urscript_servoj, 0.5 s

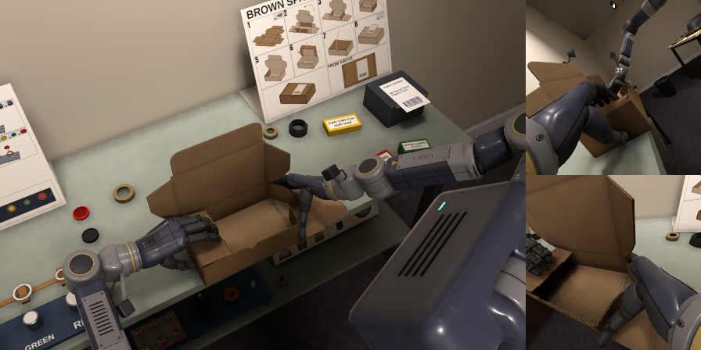R joints 49 94 -122 93 3 4 148, 543 -92 828, -4 74 -67, 100 6 0, 96, tips 9 -33 109, 21 127 109, 4 119 117, -13 119 114, -28 116 93. L joints 33 47 -41 59 110 -92 -83, 521 96 854, -2 -69 -72, 3 72 -69, 71, tips 15 -2 124, 21 -88 125, 4 -88 125, -13 -89 121, -27 -91 109. Torso joints 468. Base. Camera -47 258 1758, 57 -31 -76, -50 -87 -2
servoj([0.8533, 1.6397, -2.1365, 1.6281, 0.0475, 0.0774, 2.5916]) # right
rq_move(0) # right
set_thumb([0.009, -0.033, 0.109]) # right
set_index([0.021, 0.127, 0.109]) # right
set_middle([0.004, 0.119, 0.117]) # right
set_ring([-0.013, 0.119, 0.114]) # right
set_little([-0.028, 0.116, 0.093]) # right
servoj([0.5843, 0.8180, -0.7142, 1.0371, 1.9135, -1.6070, -1.4536]) # left
rq_move(67) # left
set_thumb([0.015, -0.002, 0.124]) # left
set_index([0.021, -0.088, 0.125]) # left
set_middle([0.004, -0.088, 0.125]) # left
set_ring([-0.013, -0.089, 0.121]) # left
set_little([-0.027, -0.091, 0.109]) # left
set_torso([0.468])
set_base([0.000, 0.000, 0.0000])

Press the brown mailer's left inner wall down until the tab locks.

servoj([0.8467, 1.6373, -2.1344, 1.6388, 0.0529, 0.0469, 2.5976]) # right
rq_move(1) # right
set_thumb([0.015, -0.027, 0.113]) # right
set_index([0.021, 0.126, 0.109]) # right
set_middle([0.004, 0.118, 0.118]) # right
servoj([0.5948, 0.8447, -0.7652, 1.0556, 1.8875, -1.5946, -1.4349]) # left
rq_move(124) # left
set_thumb([0.015, -0.004, 0.124]) # left
set_index([0.021, -0.078, 0.125]) # left
set_middle([0.004, -0.078, 0.125]) # left
set_ring([-0.013, -0.079, 0.121]) # left
set_little([-0.027, -0.080, 0.109]) # left
set_base([0.000, 0.000, 0.0003])
